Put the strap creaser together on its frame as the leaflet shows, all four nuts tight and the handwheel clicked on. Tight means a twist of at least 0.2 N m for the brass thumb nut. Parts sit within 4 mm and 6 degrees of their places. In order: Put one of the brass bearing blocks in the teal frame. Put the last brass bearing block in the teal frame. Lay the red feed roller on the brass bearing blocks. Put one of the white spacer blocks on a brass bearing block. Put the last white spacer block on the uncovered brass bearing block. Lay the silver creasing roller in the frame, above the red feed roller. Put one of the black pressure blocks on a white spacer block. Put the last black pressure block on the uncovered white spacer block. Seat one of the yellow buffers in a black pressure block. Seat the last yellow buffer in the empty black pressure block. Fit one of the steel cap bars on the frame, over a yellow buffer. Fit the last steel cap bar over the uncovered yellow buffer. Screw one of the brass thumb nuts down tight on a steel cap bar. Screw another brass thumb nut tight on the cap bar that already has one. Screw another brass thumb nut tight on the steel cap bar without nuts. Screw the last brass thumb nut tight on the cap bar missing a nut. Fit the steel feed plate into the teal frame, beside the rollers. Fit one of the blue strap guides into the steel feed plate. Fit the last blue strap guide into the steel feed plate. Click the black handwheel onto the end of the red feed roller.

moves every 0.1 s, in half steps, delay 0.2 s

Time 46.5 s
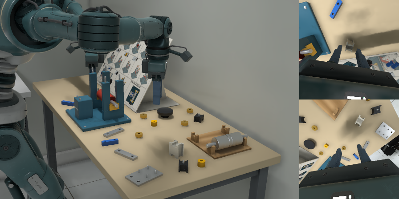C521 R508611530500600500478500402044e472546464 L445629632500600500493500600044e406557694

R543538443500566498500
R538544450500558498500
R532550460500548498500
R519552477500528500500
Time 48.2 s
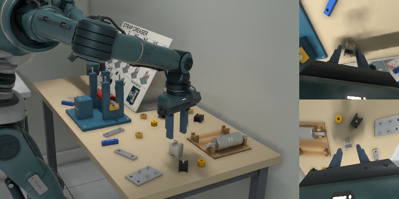C521 R520629515500600500426500433044e470549463 L446639633499600500494500600044e407561693

L500500500500500500473
hold
hold
hold
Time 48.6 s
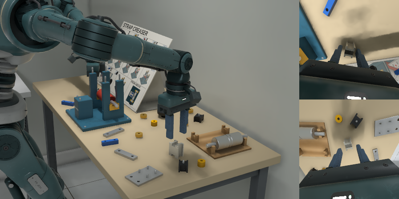C521 R520629515500600500426500433044e470549463 L446639633500600500494500600033e407562693

hold
hold
L500494500
L500472500
L502446498500498500500
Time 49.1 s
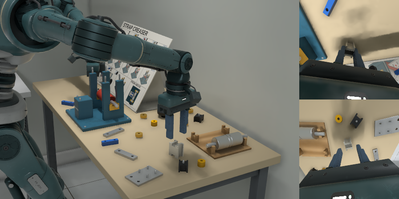C521 R520629515500600500426500433044e470549463 L446639633499600500494500600025e407562693

L506424482500490500500
L510410469500484500500
L512404461500480500500
L515404456500478500500e540450477
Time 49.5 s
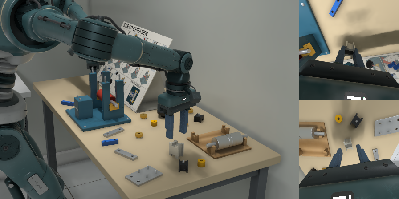C521 R520629515500600500426500433044e470549463 L447627630500600500489500599025e409555693

Re500504500 L514406452500476502500e543446472
L515406449500476502500
L517412441500476500500
L522422434500476500500
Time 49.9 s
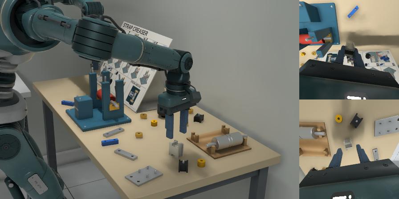C521 R520629515500600500426500433044e470549463 L450606621500600500473500596025e418544687

L523442427500476500500
L523466427500480500500
L514498452500488500500
L506526480
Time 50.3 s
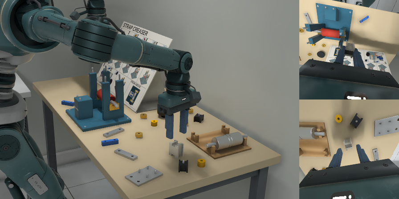C521 R520629515500600500426500433044e470549463 L454591606500600501457499590025e429537675

L502528498498498498500
L500514500
L500504500500500500500
L500502500
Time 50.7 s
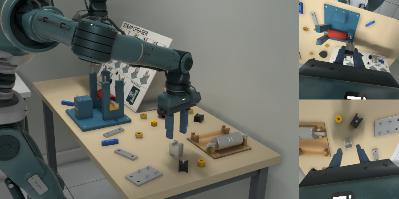C521 R520629515500600500426500433044e470549463 L456595602500600500453500588025e431539673

hold
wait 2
L500502500
L500508500
L498512500
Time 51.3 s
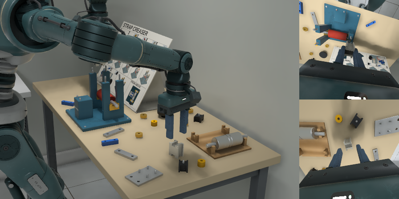C521 R520629515500600500426500433044e470549463 L456595602500600500453500588025e431539673

L498512500
L498512500
L500512500
L500510500
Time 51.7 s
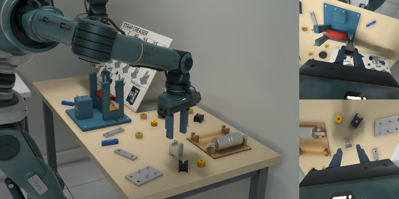C521 R520629515500600500426500433044e470549463 L455597602500600500453500588025e431540673

L500510500
L498512500
L498512500
L500512500
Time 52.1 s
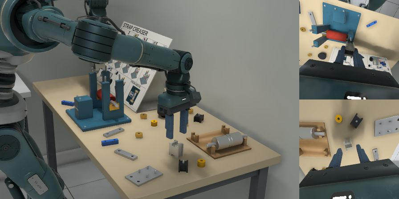C521 R520629515500600500426500433044e470549463 L455600602500600500453500588025e431542673

L500512500
L500510500
L500510500
L500508500
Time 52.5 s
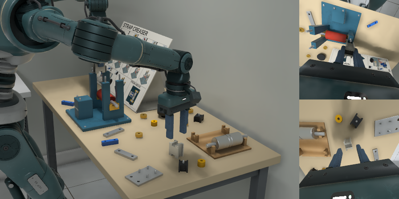C521 R520629515500600500426500433044e470549463 L455602602500600500453500588025e431543673

hold
hold
hold
L500524500
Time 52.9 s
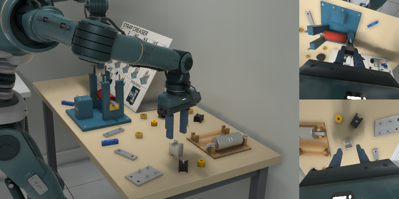C521 R520629515500600500426500433044e470549463 L455604602500600500453500588025e431544673

L502550498e505516495
L502566498e506526492
L502564500502500498500e505532497
L500558500
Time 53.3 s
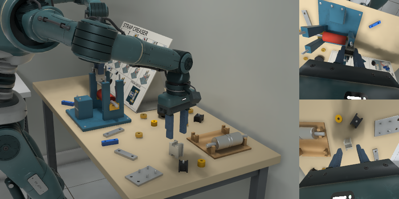C521 R520629515500600500426500433044e470549463 L455612602500600500453499588025e432547672

L500544500
L500524500
hold
hold
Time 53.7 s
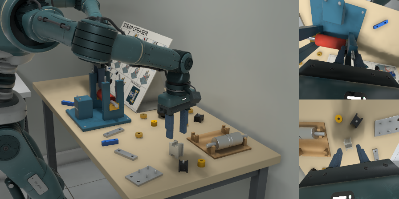C521 R520629515500600500426500433044e470549463 L455621602500600501453499588025e432552672

R503522503
R503544505498498502500
R503552503
R500544502500500500473 L500504500500500500515
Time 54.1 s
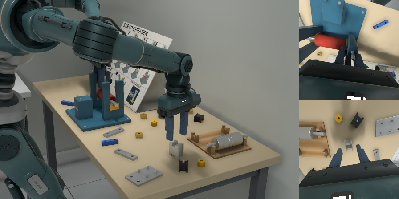C521 R520633516500600500426500432044e473549465 L455621602500600501453500588025e432552672

R500526500 L500504500500500500509
R500508500
hold
hold
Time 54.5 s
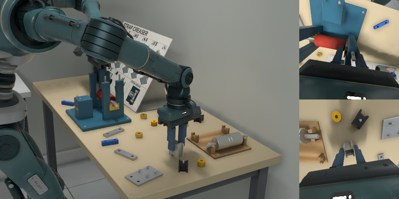C521 R520639516500600500426500432025e475550467 L456622602500600501453500588034e432552672

hold
R500496500 L500496500
R498474500500498500490 L500476500
R495450507500496500500 L500452500
R476438530500482500500 L500430500
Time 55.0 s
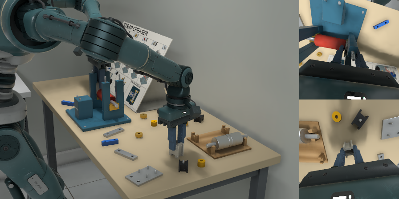C521 R520638516500600500427500432025e474550466 L456620602500600501453499588034e432551672

R455440553500466500500 L498420502
R443446568500458500500 L497416507500502500500
R442448572500456502500 L492422512500506500500
R440450573500456502500 L477450534500518500500
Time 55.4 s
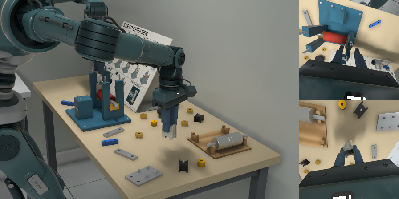C521 R512625526501600500442500418025e472549465 L455604602501600501454500589034e431543673

R438450573500454502500 L459484556500530500503
R440448573500456500500 L452524568500536500500
R440448573500456500500 L450552571500538502500
R440450571500456502500 L450564569500538502495
